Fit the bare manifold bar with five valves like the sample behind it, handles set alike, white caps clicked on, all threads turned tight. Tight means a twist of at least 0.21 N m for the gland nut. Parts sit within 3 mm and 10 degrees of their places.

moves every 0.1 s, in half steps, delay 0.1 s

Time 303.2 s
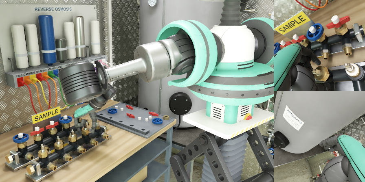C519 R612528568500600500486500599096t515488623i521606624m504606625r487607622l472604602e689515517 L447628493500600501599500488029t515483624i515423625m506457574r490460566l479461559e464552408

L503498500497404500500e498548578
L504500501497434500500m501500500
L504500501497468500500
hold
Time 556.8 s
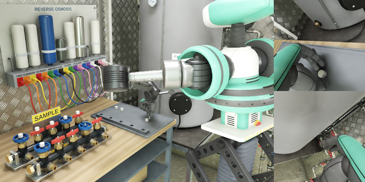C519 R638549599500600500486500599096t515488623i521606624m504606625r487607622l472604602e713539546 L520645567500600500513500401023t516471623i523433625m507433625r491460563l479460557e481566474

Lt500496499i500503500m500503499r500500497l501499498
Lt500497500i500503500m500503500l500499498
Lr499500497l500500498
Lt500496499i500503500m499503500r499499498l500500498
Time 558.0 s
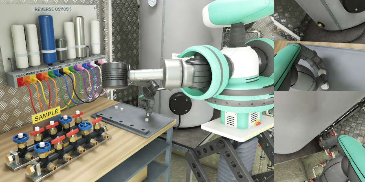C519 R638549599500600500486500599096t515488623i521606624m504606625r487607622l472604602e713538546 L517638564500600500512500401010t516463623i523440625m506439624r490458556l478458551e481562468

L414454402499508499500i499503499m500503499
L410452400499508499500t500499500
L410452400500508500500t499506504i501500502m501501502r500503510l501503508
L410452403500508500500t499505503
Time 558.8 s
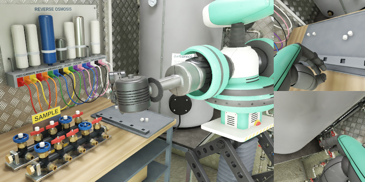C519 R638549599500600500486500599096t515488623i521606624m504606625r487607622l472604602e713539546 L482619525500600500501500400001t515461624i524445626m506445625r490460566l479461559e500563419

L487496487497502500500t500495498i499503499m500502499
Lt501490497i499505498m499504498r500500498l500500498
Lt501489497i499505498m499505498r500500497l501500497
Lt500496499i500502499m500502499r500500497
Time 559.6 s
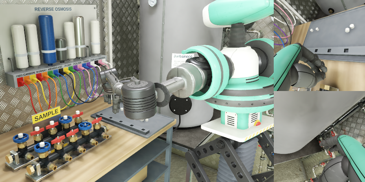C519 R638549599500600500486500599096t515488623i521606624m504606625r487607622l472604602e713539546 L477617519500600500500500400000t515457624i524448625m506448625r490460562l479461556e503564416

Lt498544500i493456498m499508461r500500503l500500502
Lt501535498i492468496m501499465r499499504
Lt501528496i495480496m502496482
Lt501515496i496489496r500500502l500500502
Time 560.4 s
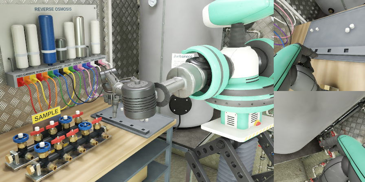C519 R638549599500600500486500599096t515488623i521606624m504606625r487607622l472604602e713539546 L477617519500600500500500400070t515512623i515398625m506457575r490460566l479461559e503564416

L508496509500494500500t500494501i500506500
L518494521500484500500t500489501i500510500
L534500543500470500500t500485501i500508499
L549510561500456500500t500487500i500510499
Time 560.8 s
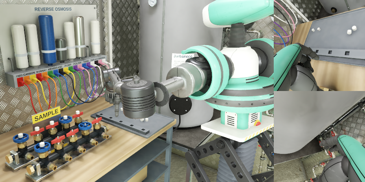C519 R637549599500600500486500599096t515488623i521606624m504606625r487607622l472604602e713539546 L479616522500600500507500400056t515503624i515408626m506457574r490460566l479461559e502564417

L562522574499446501500t500488500i500512500
L566528581500442500500t500487500i500513500
L566534584500440500500t500488500i500513500
L567542588501436501500t500490500i500510500
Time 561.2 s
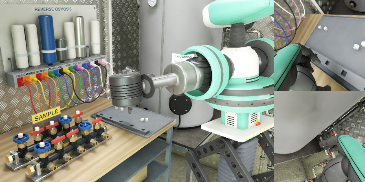C519 R638549599500600500486500599096t515488623i521606624m504606625r487607622l472604602e713539546 L491621537500600499542499409032t515487624i515423625m506457574r490460566l479461559e493561428

L567548588501436501500t500491500i500505500e441488685
L563548581503440503500t500501500e465498689
L550544565501452501500t500497499i500507499m500500499r500500498l500500499e487506658
L536538546501466501500t500497500i500502500m500499500r499500500l500500501
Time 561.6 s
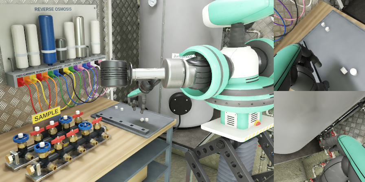C519 R637549599500600500486500599096t515488623i521606624m504606625r487607622l472604602e713539546 L504631554500600500576500435022t515480624i515429625m506457574r490460566l479461559e481559462

L521526524500480500500i500502500l500500501
L510512510t500500501i500498500m500500501r500500501
Lt500499500
hold
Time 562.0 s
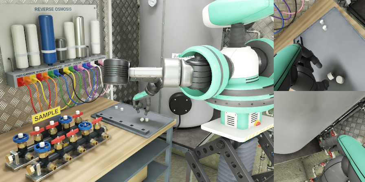C519 R638549599500600500486500599096t515488623i521606624m504606625r487607622l472604602e713539546 L508635559500600500583500445018t515477625i515432625m506456574r490460566l479461560e481561478

hold
L501502499517500489500
L501504499534500478500
L497510494544500471500
L496516493544500471500
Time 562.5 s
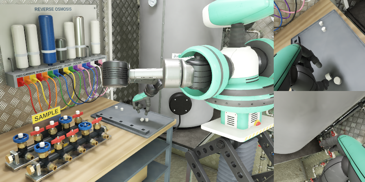C519 R638550599500600500486500599096t515488623i521606624m504606625r487607622l472604602e713539546 L509636559507599511583500445017t515476624i516431625m506457574r490460566l479461560e481563471

L494520491544500471500
L496520493541500473500
L497520494527500482500
L499520496
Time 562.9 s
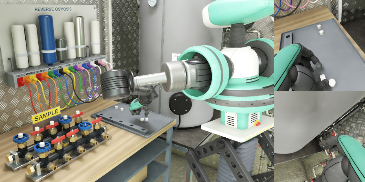C519 R637549599500600500486500599096t515488623i521606624m504606625r487607622l472604602e713539546 L509639559526588539583500445017t515476624i516431625m506457574r490460566l479461560e483567454

L500520500
L500520500e499502510
L500520500
L500518500
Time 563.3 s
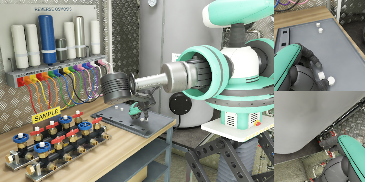C519 R638549599500600500486500599096t515488623i521606624m504606625r487607622l472604602e713539546 L509643559529585543583500444017t515476624i516431625m506457574r490460566l479461560e483569452

L501516499
L500510500
L499508499500500500500
hold
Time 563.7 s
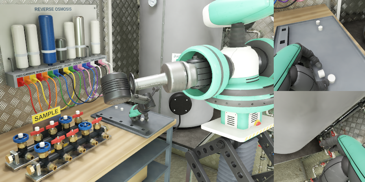C519 R638549598500600500486500599096t515488623i521606624m504606625r487607622l472604602e713538546 L509645559529585543583500444016t516475624i516431625m506457574r490460566l479461560e483569453

Lt499495499i500504499m500500499r500500499l500500499
Lt499491498i501508498m500500497r500500497l501500497
L500506500t499489498i501509498
L499500501m500500497r500500497l501499497
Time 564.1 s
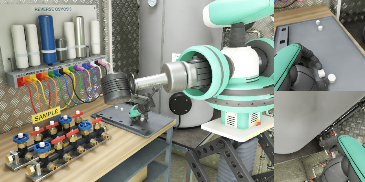C519 R638549599500600500486500599096t515488623i521606624m504606625r487607622l472604602e713539546 L509646559529585543583500444012t518472624i516435624m506457573r490460565l479461559e483569453

L497496500t498497499i500502500m500500497r500500497l501500497
Lt498502501i499498501m500500497r500500497l500500498
L500496500t499506502i499495502m500500497l500499498
Lt499504501m500500499r500499500l500499500
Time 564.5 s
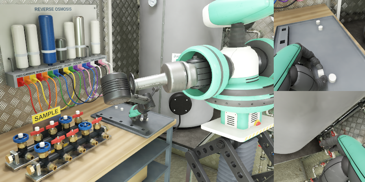C519 R637549599500600500486500599096t515488623i521606624m504606625r487607622l472604602e713539546 L508646559529585543583500444005t516467623i516438624m506456569r490460561l479461555e483569453

Lt499506501i499495501m500500502r500500502l500500502
L500500500t499505500m500500503
Lr500500502
Lt500496500i500503500m500500505r500500504l500501504
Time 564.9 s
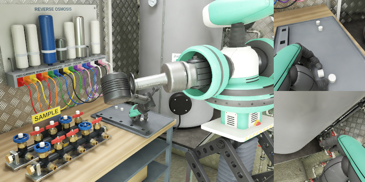C519 R638549599500600500486500599096t515488623i521606624m504606625r487607622l472604602e713539546 L509645559529585543583500444015t515474624i515432625m506457570r490460562l479460556e483569453

Li500505500m500500504
Li500506500
Lt499496500i500506500
Lt499496500i500506500
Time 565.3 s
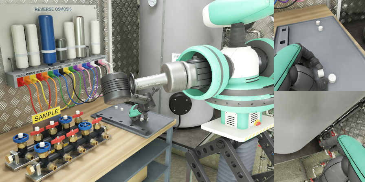C519 R638549599500600500486500599096t515488623i521606624m504606625r487607622l472604602e713539546 L509645559529585543583500444009t516471624i515436626m507457574r490460566l478461560e483569453

Li501506500
Li500503500
Lt500496499i501505498m500500499r500499499l500500499
L500498500t500494498i501506497m500500497r500500497l501500497
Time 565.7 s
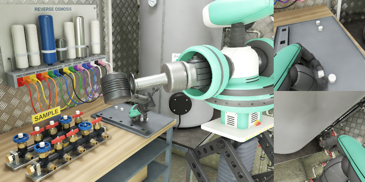C519 R638549599500600500486500599096t515488623i521606624m504606625r487607622l472604602e713539546 L509645559529585543583500444005t515469625i516440626m506457574r490460566l478461560e483569453

L500486500t500493498i501507498
L500472500t500494499i501505499m500500497r500500497l501500497
L501464501m500500497l500499498
L501464501499502501500m500500497r500499498
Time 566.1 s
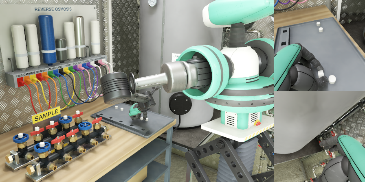C519 R637549599500600500486500599096t515488623i521606624m504606625r487607622l472604602e713539546 L508643559529585543583500444004t515468624i516441626m507456571r491460563l479461557e483568452

L497474500484506513500l500499499
L496486499469514522500e491480537
L497494500460518528500e488476556
L496498501460518531500
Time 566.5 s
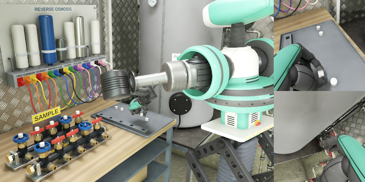C519 R638549598500600500486500599096t515488623i521606624m504606625r487607622l472604602e713539546 L508638558524591533581501441004t515468625i516441626m507456568r491459561l479460555e482565454

L497498500460518534500
L499498499462518535500
L499498499463518536500
L499498499466518537500e504482575
